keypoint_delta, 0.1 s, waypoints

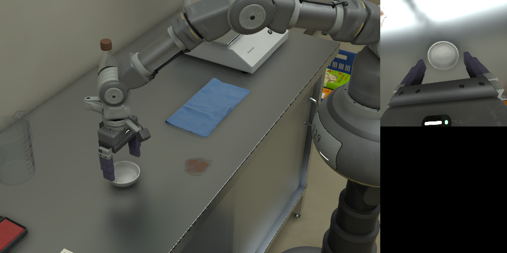R -177 863 1002, 0 100 0, -52 0 -85, 94. Camera 925, -1 60 80, 100 1 0

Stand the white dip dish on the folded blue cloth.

R498528502502499499501499500
